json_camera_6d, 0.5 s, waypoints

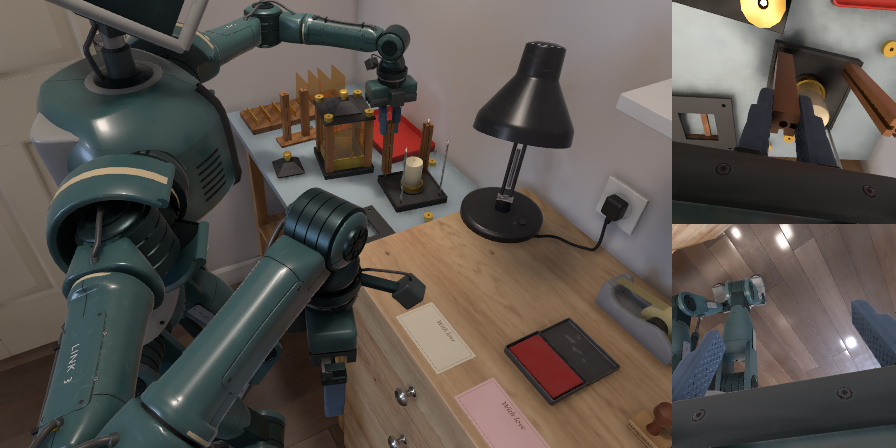R -10 160 604, 0 75 66, 13 66 -74, 110. L 128 -231 1235, 2 76 64, 96 -20 21, 20. Base. Camera 1597, 0 -75 -67
{"right": {"position": [-0.010, 0.160, 0.604], "rotation": [0.992, -0.082, 0.096, 0.127, 0.657, -0.743], "gripper": 0.110}, "left": {"position": [0.128, -0.231, 1.235], "rotation": [-0.286, -0.613, 0.736, 0.958, -0.198, 0.207], "gripper": 0.020}, "base": [0.000, 0.000, 0.000]}

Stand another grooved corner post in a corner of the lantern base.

{"right": {"position": [-0.009, 0.160, 0.604], "rotation": [0.992, -0.082, 0.097, 0.127, 0.656, -0.744], "gripper": 0.110}, "left": {"position": [0.127, -0.221, 1.249], "rotation": [-0.294, -0.616, 0.731, 0.956, -0.194, 0.221], "gripper": 0.010}, "base": [0.000, 0.000, 0.000]}
